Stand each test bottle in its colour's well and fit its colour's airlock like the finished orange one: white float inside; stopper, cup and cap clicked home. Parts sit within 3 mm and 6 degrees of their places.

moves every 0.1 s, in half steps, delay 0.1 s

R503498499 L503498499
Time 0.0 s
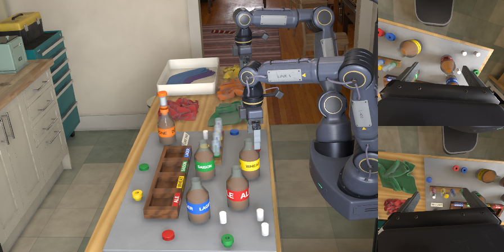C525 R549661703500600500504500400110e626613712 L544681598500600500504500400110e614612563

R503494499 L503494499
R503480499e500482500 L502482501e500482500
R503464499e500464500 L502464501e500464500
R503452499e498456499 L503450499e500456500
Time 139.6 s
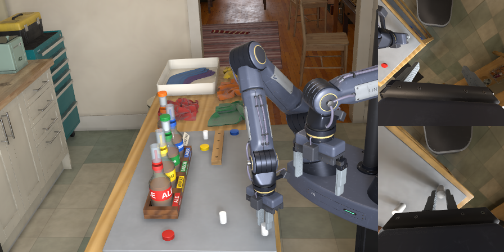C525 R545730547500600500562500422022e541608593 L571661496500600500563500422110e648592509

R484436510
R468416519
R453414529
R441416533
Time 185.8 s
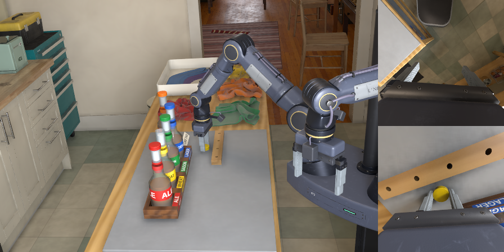C525 R503737694500600500464500407039e541619659 L571661497500600500563500422110e648592509

hold
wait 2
R501468496
R500436494
R496410486
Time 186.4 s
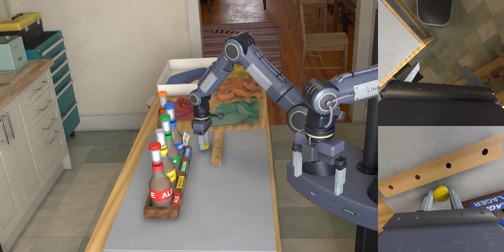C525 R502733694500600500464500407039e541618658 L571661497500600500563500422110e648592509

R492402479
R487400470
R483404463
R481406456
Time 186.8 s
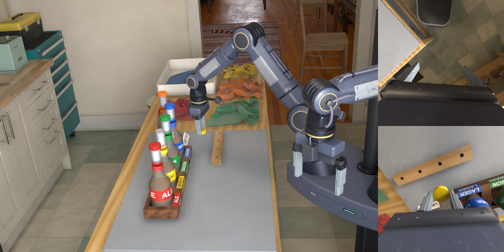C525 R500712689500600500464500407039e549608651 L571661497500600500563500422110e648592509

R480410451
R478414446
R474416443
R472418438
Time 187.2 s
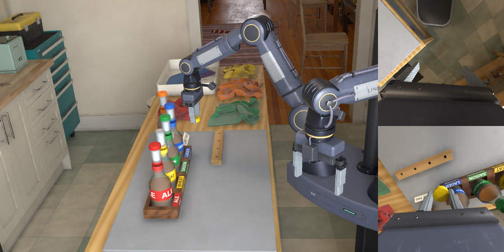C525 R495693678500600500463501407039e556601645 L571661497500600500563500422110e648592509

R471426434
R468428431
R467432426
R466440424
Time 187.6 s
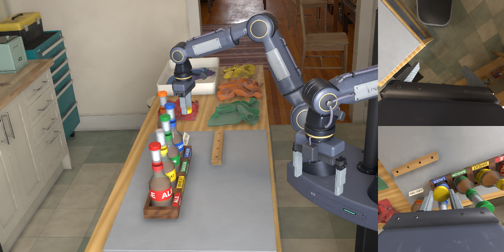C525 R487677663500600501463501407039e559597641 L571661497500600500563500422110e648592509

R465446421
R461454414
R460466411
R458484410
